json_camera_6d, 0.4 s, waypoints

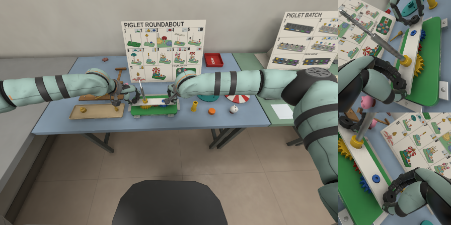R 18 -66 591, 1 55 83, -36 -78 52, 25, tips 12 21 104, 20 58 105, 5 59 106. L -173 -59 588, 0 56 83, -63 65 -43, 25, tips 13 -21 104, 20 -59 105, 5 -59 106. Base. Head 1 46. Camera 517, 0 -54 -84
{"right": {"position": [0.018, -0.066, 0.591], "rotation": [-0.935, 0.300, -0.189, -0.355, -0.779, 0.517], "gripper": 0.025, "thumb": [0.012, 0.021, 0.104], "index": [0.020, 0.058, 0.105], "middle": [0.005, 0.059, 0.106]}, "left": {"position": [-0.173, -0.059, 0.588], "rotation": [0.778, 0.524, -0.348, -0.629, 0.646, -0.433], "gripper": 0.025, "thumb": [0.013, -0.021, 0.104], "index": [0.020, -0.059, 0.105], "middle": [0.005, -0.059, 0.106]}, "base": [0.000, 0.000, 0.000], "head": [0.017, 0.803]}

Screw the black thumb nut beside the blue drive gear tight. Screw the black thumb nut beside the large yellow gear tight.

{"right": {"position": [0.018, -0.067, 0.592], "rotation": [-0.413, 0.764, -0.495, -0.911, -0.341, 0.234], "gripper": 0.030, "thumb": [0.012, 0.018, 0.104], "index": [0.020, 0.060, 0.105], "middle": [0.005, 0.061, 0.105]}, "left": {"position": [-0.172, -0.060, 0.589], "rotation": [0.994, -0.097, 0.053, 0.110, 0.834, -0.540], "gripper": 0.031, "thumb": [0.013, -0.019, 0.104], "index": [0.019, -0.062, 0.105], "middle": [0.005, -0.061, 0.105]}, "base": [0.000, 0.000, 0.000], "head": [0.017, 0.803]}
